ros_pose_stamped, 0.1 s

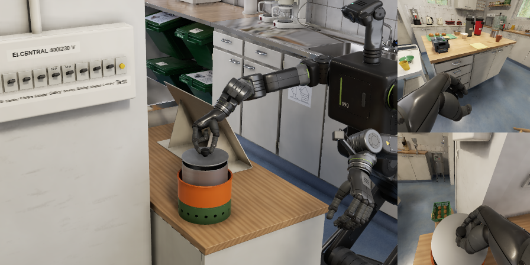R 718 -18 1021, 26 45 -86, 86 -50 0, 11, tips 16 29 124, 15 65 125, 7 45 63, -10 43 56, -22 42 51. L 685 540 1033, 61 -14 -78, -22 -97 0, 23, tips 15 -28 125, 21 -66 125, 4 -66 125, -12 -66 122, -27 -68 110. Base. Camera 1667 1478 1782, -49 -79 -37, -85 52 1
right_pose: {position: {x: 0.7181, y: -0.0179, z: 1.0210}, orientation: {x: -0.836, y: -0.480, z: -0.231, w: 0.134}}
right_gripper: {position: 0.0111}
right_thumb: {thumb_x: 0.0160, thumb_y: 0.0286, thumb_z: 0.1241}
right_index: {index_x: 0.0155, index_y: 0.0648, index_z: 0.1252}
right_middle: {middle_x: 0.0067, middle_y: 0.0446, middle_z: 0.0628}
right_ring: {ring_x: -0.0098, ring_y: 0.0427, ring_z: 0.0556}
right_little: {little_x: -0.0217, little_y: 0.0415, little_z: 0.0512}
left_pose: {position: {x: 0.6847, y: 0.5395, z: 1.0327}, orientation: {x: 0.937, y: -0.105, z: 0.331, w: 0.039}}
left_gripper: {position: 0.0230}
left_thumb: {thumb_x: 0.0153, thumb_y: -0.0277, thumb_z: 0.1246}
left_index: {index_x: 0.0210, index_y: -0.0659, index_z: 0.1250}
left_middle: {middle_x: 0.0041, middle_y: -0.0655, middle_z: 0.1251}
left_ring: {ring_x: -0.0124, ring_y: -0.0662, ring_z: 0.1215}
left_little: {little_x: -0.0274, little_y: -0.0684, little_z: 0.1095}
base: {forward: 0.0000, left: 0.0000, turn_left: 0.000}

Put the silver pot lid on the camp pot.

right_pose: {position: {x: 0.7179, y: -0.0169, z: 1.0187}, orientation: {x: -0.836, y: -0.480, z: -0.231, w: 0.135}}
right_gripper: {position: 0.0000}
right_thumb: {thumb_x: 0.0175, thumb_y: 0.0425, thumb_z: 0.1201}
right_index: {index_x: 0.0174, index_y: 0.0513, index_z: 0.1212}
right_middle: {middle_x: 0.0067, middle_y: 0.0447, middle_z: 0.0628}
right_ring: {ring_x: -0.0100, ring_y: 0.0421, ring_z: 0.0559}
right_little: {little_x: -0.0211, little_y: 0.0410, little_z: 0.0518}
left_pose: {position: {x: 0.6847, y: 0.5397, z: 1.0325}, orientation: {x: 0.937, y: -0.105, z: 0.331, w: 0.039}}
left_gripper: {position: 0.0227}
left_thumb: {thumb_x: 0.0157, thumb_y: -0.0280, thumb_z: 0.1246}
left_index: {index_x: 0.0210, index_y: -0.0652, index_z: 0.1249}
left_middle: {middle_x: 0.0042, middle_y: -0.0656, middle_z: 0.1258}
left_ring: {ring_x: -0.0122, ring_y: -0.0665, ring_z: 0.1215}
left_little: {little_x: -0.0274, little_y: -0.0685, little_z: 0.1095}
